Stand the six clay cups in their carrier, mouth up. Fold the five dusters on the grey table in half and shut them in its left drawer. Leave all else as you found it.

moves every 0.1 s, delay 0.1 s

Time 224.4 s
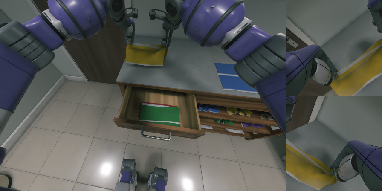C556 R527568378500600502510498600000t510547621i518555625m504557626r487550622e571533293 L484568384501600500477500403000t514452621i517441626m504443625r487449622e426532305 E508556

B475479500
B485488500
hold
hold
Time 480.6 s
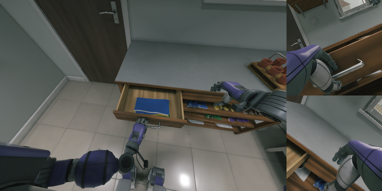C556 R589598316501598521506479598060t515509624i521585625m504585625r487585622e625537219 L504644293534578553489559420025t515473624i521433625m504434625r487433622e415595241 E508556

Lt500496500i500505500m500504500r500506500
L500500500m500504500r500506500
Lt500496500i500505500m500504500r500506499
Lt500496500i500505500m500504500r500506499
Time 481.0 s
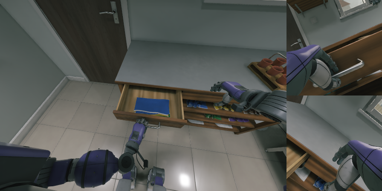C556 R589598316501598521506479598060t515509624i521585625m504585625r487585622e625537219 L504644294534578553489559420015t515469624i521438625m504439625r487441622e415595241 E508556

Lt500496500i500505500m500504500r500506500
Lt500501500i500505500m500504500r500505500
Li500505500m500504500r500504500
Li500501500m500504500r500501500
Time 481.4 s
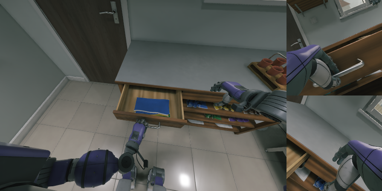C556 R589598316501598521506479598060t515509624i521585625m504585625r487585622e625537219 L504644294534578553489559420009t515468625i521444626m504444625r487447622e415595241 E508556

Lm500505500
Lt501491498i499505498m500501499r501502499
Lt502479493i499513495m500503497r501504498
Lt503470487i499518492m500507495r501505498
Lt503469486i499519491m501509495
Li497519491m501508496
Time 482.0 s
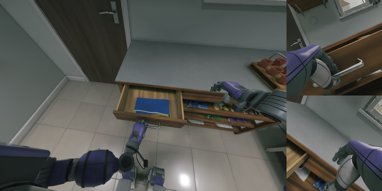C556 R589598316501598521506479598060t515509624i521585625m504585625r487585622e625537219 L504645294534578553489559420004t515465624i522445625m504447624r488449621e415595241 E508556

Lt503471487i497520491
Lr501504498
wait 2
L501497499
L501497500
L501497502
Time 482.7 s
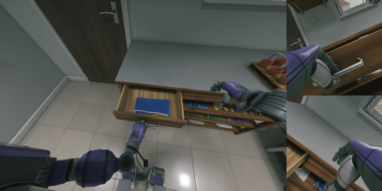C556 R589598316501598521506479598060t515509624i521585625m504585625r487585622e625537219 L504645294534578553489559420001t515464623i522446625m504448624r488450621e415595241 E508556

L501497505501500500500
L502497508m500504498r500501499e501500507
L502496511502500500500
L502495515t504471486i498515492m500500501
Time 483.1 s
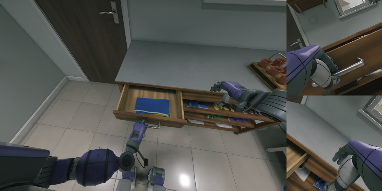C556 R589598316501598521506479598060t515509624i521585625m504585625r487585622e625537219 L504646295534578553489559420000t515464623i522450624m505452622r489453620e416595242 E508556

L502495518502500499500i498512494m500501499
L502495521502499499500t505470486
L502494522503499499500i501511495
L503494524
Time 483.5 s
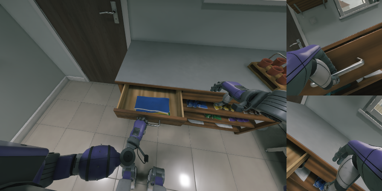C556 R589597316501598521506479598060t515509624i521585625m504585625r487585622e625537219 L505646299534577554489561421000t514464623i518453623m505453621r488452620e417595244 E508556

L503494525503500500500
L503494526503500500500t505471487
L503494527503499499500
L503494528503499499500t504471487e506500516
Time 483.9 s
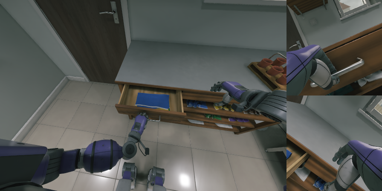C556 R589597316501598521506479598060t515509624i521585625m504585625r487585622e625537219 L506646307534575557488563423000t514464623i518453623m505453621r488452620e419596248 E508556

L503494529503499499500
L503494529503500499500i502511494
R500500500 L503494530503500499500t505471487
L504494530504499500500
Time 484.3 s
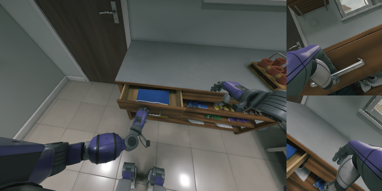C556 R589597316501598521506479598061t515509624i521585625m504585625r487585622e625537219 L508646316535573559489566425000t514464623i518453623m505453621r488452620e422596253 E508556

L504494530
L504494529503499499500
L504493529503500499500
L504493529503500499500
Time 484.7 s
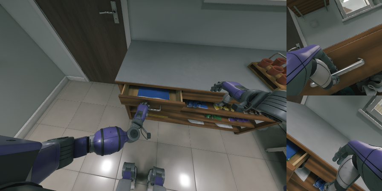C556 R589597316501598521506479598061t515509624i521585625m504585625r487585622e625536219 L509646326535571562490568428000t515463623i520454622m505454621r488452620e426596257 E508556

L503494528503499499500e509497516
L503493527503499499500
L503493526503500500500
L503493525503500500500
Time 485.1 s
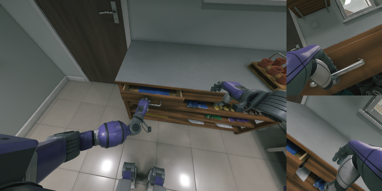C556 R589597316501598521506479598061t515509624i521585625m504585625r487585622e625536219 L510646335536568564490571430000t514463623i520455622m505454621r488452620e430596262 E508556

L503493523
L502494521502499499500
L502494520502499499500
L502493519502499499500t504471487i499510495m500501500
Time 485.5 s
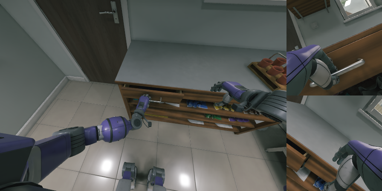C556 R589597316501598521506479598061t515509624i521585625m504585625r487585622e625536219 L511646342536566566490573432000t514463623i520455622m505454621r488452620e433595265 E508556

L502493517
L501493514502499500500
L501493513i498509496
L501493511
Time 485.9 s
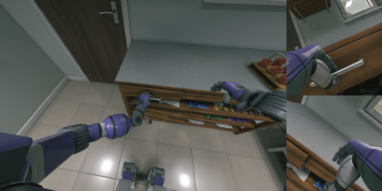C556 R589597316501598521506479598061t515509624i521585625m504585625r487585622e625536219 L512646347536565567491574433000t514463623i522456622m504454621r488452620e436595268 E508556

hold
Lt506470487i501511495m500502500
hold
hold
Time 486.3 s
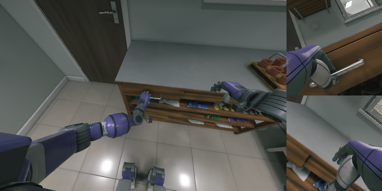C556 R589597316501598521506479598061t515509624i521585625m504585625r487585622e625536219 L512646348536565567491574434000t513464623i519455623m504454621r488452620e437595268 E508556

L500494506
hold
Lt504470486
L501494509
L501494512
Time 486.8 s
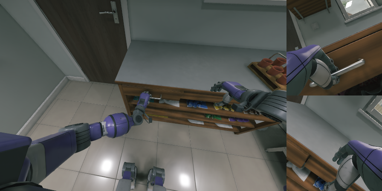C556 R589597316501598521506479598061t515509624i521585625m504585625r487585622e625536219 L512646349536565567491574434000t514463623i522456623m504455622r488452620e437595268 E508556

L501494513
L501495513t505470486
L501495513
L501495513
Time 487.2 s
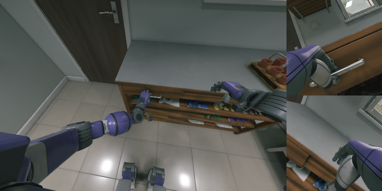C556 R589597316501598521506479598061t515509624i521585625m504585625r487585622e625537219 L513646352536565568491574434000t514463623i522456623m504455622r488452620e439594270 E508556

L501495512
L501495512t505470486i497511494m500502499
L501495510
L500495508
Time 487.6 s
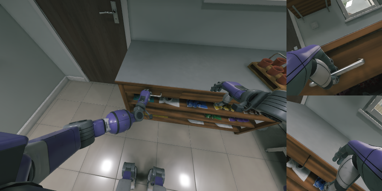C556 R589597316501598521506479598061t515509624i521585625m504585625r487585622e625537219 L513646354536565568491574434000t514463623i521456623m504455622r488452620e440594271 E508556

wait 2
L499496504t503484494i499506497m500501499
L499497502t500499500i500501500m500501500
L499498501t500501500i500499500m500499500r500499500
L499499500500500500500t500499499
L499500498t500499499m500498500r500498500
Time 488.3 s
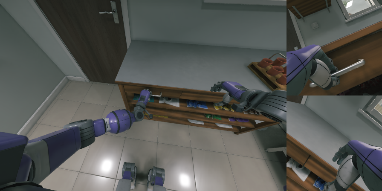C556 R589598316501598521506479598061t515509624i521585625m504585625r487585622e625537219 L513646354536564568491575434000t513466624i521455623m504455622r488451620e441594271 E508556

L499501496t500499499i500498500m500498500r500498500
Lt501506500i501488501m499488501r500489501
L499500498t502514501i502476503m500482503r499483502
Li500482501r500486501
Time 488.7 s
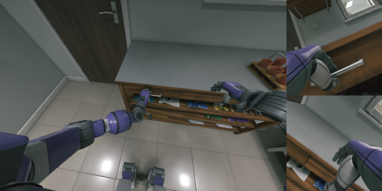C556 R589598316501598521506479598061t515509624i521585625m504585625r487585622e625537219 L513646353536564568491575434007t514469623i521447624m504447622r488444620e440594271 E508556

L499500499t501507501i499488501m500487502r500490501
L500499500t500500501m500489502r500493501
L499498500m500489502r499493501
L497494497i500499500m500489502r499494500
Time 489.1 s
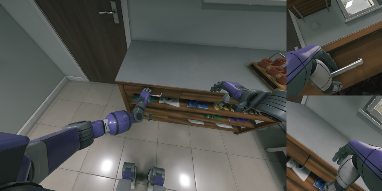C556 R589598316501598521506479598061t515509624i521585625m504585625r487585622e625537219 L513646352536564568491575434030t515478625i521431625m504435624r488432621e439594270 E508556

L495490493t500500499i500499500m500490502r499495500
L495489491m500492501r500499500
L495490490t500501500m500501500r500501500
L494490489m500504499r500502500e485497496
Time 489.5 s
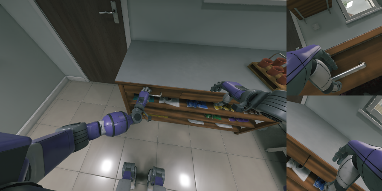C556 R589597316501598521506479598061t515509624i521585625m504585625r487585622e625537219 L511642349536564568491575434035t515477624i521430625m504424626r487427622e435594269 E508556

L494490489i500499500
L494489489
L495489489t500503500i500497500m500499500r500498500
L494485486m500498500
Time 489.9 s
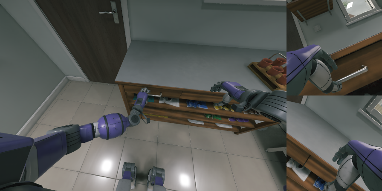C556 R589598316501598521506479598061t515509624i521585625m504585625r487585622e625537219 L508638345535564568491575434035t515478625i521429625m504428625r487428622e429594266 E508556

L494482482i500498500r500497500
L495480480t500503500i500497500m500497500r500496500
L495479480r500498500
L494479481t501505500i500495500m500495500r500496500
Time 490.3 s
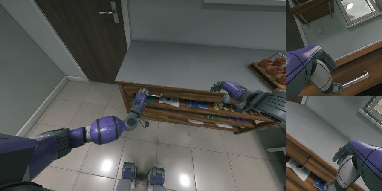C556 R589598316501598521506479598061t515509624i521585625m504585625r487585622e625537219 L506630337536564568491574434042t514481624i521425626m504425625r487424622e422593262 E508556

L494479481t501502500i500498500m500498500r500498500e483494495
L495480481t500505500i500495500m500495500r500495500
L495479481t500502500i500498500m500498500r500498500
L495480481t500506500i500494500m500494500r500494500
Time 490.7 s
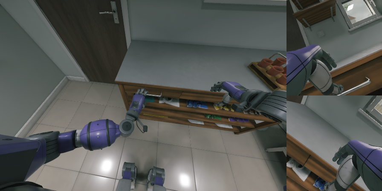C556 R589598316501598521506479598061t515509624i521585625m504585625r487585622e625537219 L503622329536564568491574434051t515486625i521420626m504420625r487420622e415590259 E508556

L495481482m500496500
L497489489
L499496496
hold
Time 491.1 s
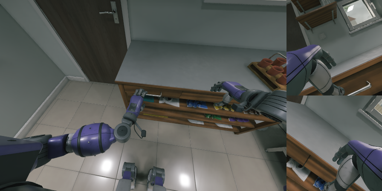C556 R589597316501598521506479598061t515509624i521585625m504585625r487585622e625537219 L502615323536564568491574434060t515490625i521416626m504416625r487415622e410589256 E508556

L500500500
E498499
E482495
E454487
E419477
E388469
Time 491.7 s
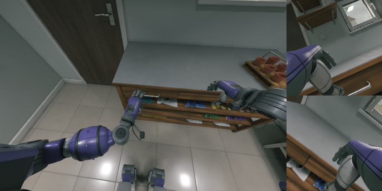C555 R584598321500598521500479598061t515509624i521585625m504585625r487585622e625537226 L496616323531564570495575434060t515491625i521416626m504416625r487415622e409589250 E505555

E369464
E366463
E380466
E410474
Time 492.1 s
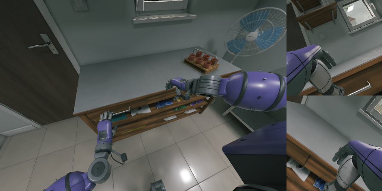C547 R532600348490598518453479586061t515509624i521585625m504585625r487585622e614539284 L454618308495564576527575439060t515491625i521416626m504416625r487415622e412591203 E476547

E446485
hold
hold
hold
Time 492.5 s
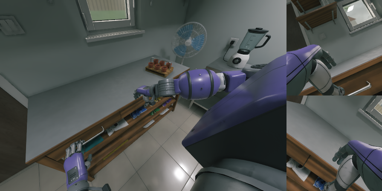C542 R495602351485598514430479568061t515509624i521585625m504585625r487585622e592541315 L433620289472564571544575450060t515491625i521416626m504416625r487415622e424593176 E459542

hold
hold
hold
hold
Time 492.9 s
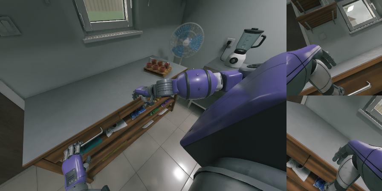C542 R494602351485598514429479567061t515509624i521585625m504585625r487585622e591541316 L432620289471564571545575451060t515491625i521416626m504416625r487415622e425593176 E458542

hold
hold
hold
hold
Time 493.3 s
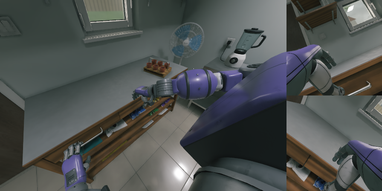C542 R494602351485598514429479567061t515509624i521585625m504585625r487585622e591541316 L432620289471564571545575451060t515491625i521416626m504416625r487415622e425593176 E458542

done
